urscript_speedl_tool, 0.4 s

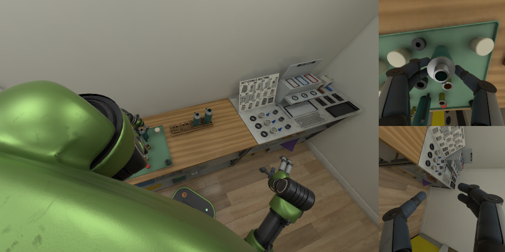R 437 625 169, 53 45 72, 26 -89 37, 62, tips 0 -40 146, 12 39 147, -12 39 147. L -383 895 517, 0 100 0, 99 0 11, 43, tips 0 30 145, 12 -30 147, -12 -30 146. Base. Head 31 58. Camera 1008, 0 84 53, 100 0 0

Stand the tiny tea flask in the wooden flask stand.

speedl(in_tool([0.000, 0.000, 0.000, 0.00, 0.00, 0.00]), a=5) # right
rq_move(129) # right
set_thumb([0.000, 0.000, 0.000]) # right
set_index([0.000, 0.000, 0.000]) # right
set_middle([0.000, 0.000, 0.000]) # right
speedl(in_tool([0.001, 0.001, -0.034, 0.02, 0.02, 0.07]), a=5) # left
rq_move(201) # left
set_thumb([0.000, -0.019, -0.005]) # left
set_index([0.000, 0.016, -0.004]) # left
set_middle([0.000, 0.016, -0.002]) # left
set_base([0.000, 0.000, 0.000])
set_head([0.00, 0.00])
